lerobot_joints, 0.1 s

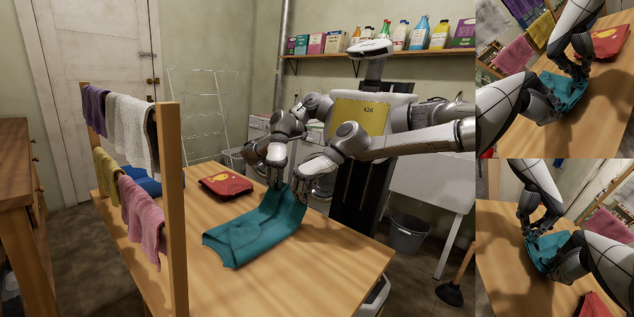R joints 41 30 -39 134 36 -100 44, 539 -51 897, -1 4 -100, 86 51 1, 1, tips 16 37 135, 24 54 136, 3 54 136, -11 51 131. L joints 89 57 -100 135 38 -55 90, 539 51 897, -1 -4 -100, -87 49 -1, 1, tips 17 -39 135, 27 -55 136, 7 -58 136, -11 -51 131. Torso joints 635. Base. Camera 1122 397 1252, -62 -71 -34, -76 65 4
{"right_j1.pos": 40.9, "right_j2.pos": 29.5, "right_j3.pos": -39.1, "right_j4.pos": 133.6, "right_j5.pos": 36.3, "right_j6.pos": -99.7, "right_j7.pos": 44.2, "right_grip.pos": 1, "right_thumb_x.pos": 16.2, "right_thumb_y.pos": 37.1, "right_thumb_z.pos": 135.2, "right_index_x.pos": 24.2, "right_index_y.pos": 53.7, "right_index_z.pos": 135.6, "right_middle_x.pos": 2.8, "right_middle_y.pos": 54.3, "right_middle_z.pos": 135.8, "right_ring_x.pos": -11.2, "right_ring_y.pos": 50.8, "right_ring_z.pos": 131.1, "left_j1.pos": 89.4, "left_j2.pos": 57.4, "left_j3.pos": -100.4, "left_j4.pos": 135.3, "left_j5.pos": 37.7, "left_j6.pos": -55.4, "left_j7.pos": 89.6, "left_grip.pos": 1, "left_thumb_x.pos": 16.6, "left_thumb_y.pos": -39.2, "left_thumb_z.pos": 134.9, "left_index_x.pos": 26.9, "left_index_y.pos": -55.1, "left_index_z.pos": 136.0, "left_middle_x.pos": 6.9, "left_middle_y.pos": -57.8, "left_middle_z.pos": 135.7, "left_ring_x.pos": -11.1, "left_ring_y.pos": -51.4, "left_ring_z.pos": 131.1, "t1.pos": 634.7, "forward.pos": 0.0, "left.pos": 0.0, "turn_left.pos": 0.0}

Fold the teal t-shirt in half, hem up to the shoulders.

{"right_j1.pos": 41.1, "right_j2.pos": 29.5, "right_j3.pos": -38.6, "right_j4.pos": 133.4, "right_j5.pos": 37.0, "right_j6.pos": -99.8, "right_j7.pos": 44.2, "right_grip.pos": 0, "right_thumb_x.pos": 21.5, "right_thumb_y.pos": 77.3, "right_thumb_z.pos": 115.4, "right_index_x.pos": 20.0, "right_index_y.pos": 33.0, "right_index_z.pos": 125.7, "right_middle_x.pos": 5.5, "right_middle_y.pos": 41.9, "right_middle_z.pos": 128.9, "right_ring_x.pos": -11.1, "right_ring_y.pos": 51.6, "right_ring_z.pos": 131.5, "left_j1.pos": 89.6, "left_j2.pos": 57.4, "left_j3.pos": -100.3, "left_j4.pos": 135.1, "left_j5.pos": 38.0, "left_j6.pos": -55.3, "left_j7.pos": 89.4, "left_grip.pos": 0, "left_thumb_x.pos": 21.8, "left_thumb_y.pos": -78.4, "left_thumb_z.pos": 115.2, "left_index_x.pos": 18.8, "left_index_y.pos": -32.9, "left_index_z.pos": 124.9, "left_middle_x.pos": 5.7, "left_middle_y.pos": -46.8, "left_middle_z.pos": 129.9, "left_ring_x.pos": -11.1, "left_ring_y.pos": -51.2, "left_ring_z.pos": 131.0, "t1.pos": 634.7, "forward.pos": 0.0, "left.pos": 0.2, "turn_left.pos": 0.0}
